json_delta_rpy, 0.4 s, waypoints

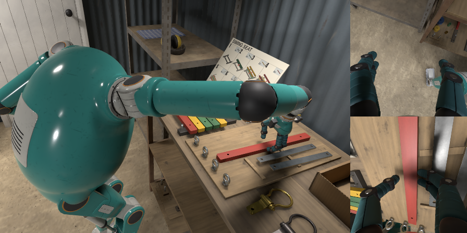R 495 -467 868, 10 24 -97, -34 -90 -26, 38, tips 0 -28 145, 12 27 147, -12 27 147. L 163 372 583, 51 0 -86, 0 -100 0, 126, tips 0 75 145, 12 -74 147, -12 -74 147. Base. Camera -251 -755 1441, 56 62 -55, 75 -66 3

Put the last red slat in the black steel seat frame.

{"right": {"position": {"x": -0.1, "y": -0.1, "z": -13.2}, "thumb": {"thumb_x": 0.0, "thumb_y": -0.2, "thumb_z": -0.1}, "index": {"index_x": 0.0, "index_y": 0.3, "index_z": -0.1}, "middle": {"middle_x": 0.0, "middle_y": 0.3, "middle_z": -0.1}}, "left": {"position": {"x": 0.0, "y": 0.1, "z": 0.0}}}
